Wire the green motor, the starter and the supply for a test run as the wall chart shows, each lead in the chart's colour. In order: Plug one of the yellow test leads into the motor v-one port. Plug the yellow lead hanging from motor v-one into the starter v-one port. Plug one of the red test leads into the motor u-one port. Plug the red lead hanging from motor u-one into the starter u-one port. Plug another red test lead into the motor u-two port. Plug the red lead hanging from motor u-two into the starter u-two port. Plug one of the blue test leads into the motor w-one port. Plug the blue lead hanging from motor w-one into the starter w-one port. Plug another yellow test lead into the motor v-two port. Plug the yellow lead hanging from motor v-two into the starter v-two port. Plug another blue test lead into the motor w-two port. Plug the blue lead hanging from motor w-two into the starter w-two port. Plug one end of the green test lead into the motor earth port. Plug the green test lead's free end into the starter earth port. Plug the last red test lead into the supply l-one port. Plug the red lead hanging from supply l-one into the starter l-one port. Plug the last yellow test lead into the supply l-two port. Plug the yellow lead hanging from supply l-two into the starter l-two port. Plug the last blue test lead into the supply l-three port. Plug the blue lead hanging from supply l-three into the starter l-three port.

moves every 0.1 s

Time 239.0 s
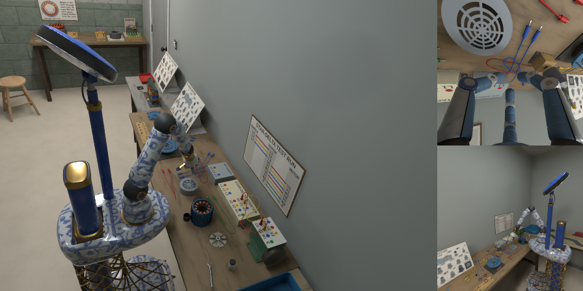C536 R499794588515587546476458588030t500477647i520512647m480511647e465674515

R471503517493467491500e482502519
R471503516492467490500e478502521
R471503516491468490500
R472503516489468491500
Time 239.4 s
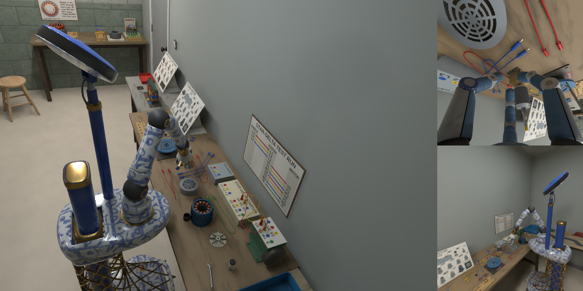C536 R485796596506592539428477565030t500477647i520512647m480511647e457675523

R472503516488468491500
R472504516487469492500
R472504516487469493500
R473504516487468494500
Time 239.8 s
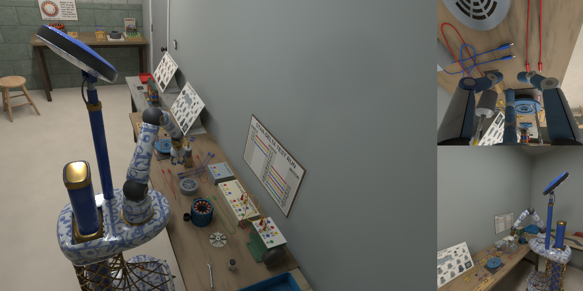C536 R472798602502597523404496527030t500477647i520512647m480511647e449678533

R473505516487467496500
R475507515488467497500
R478512514489467498500e496519523
R482516511490467498500
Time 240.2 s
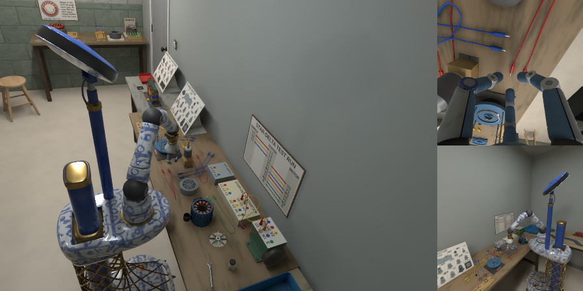C536 R463801607500600508401501485030t500477647i520512647m480511647e446685542

R488519507493472499500
R496518503496480499500
R500512500498489500500
R499504499500496500500
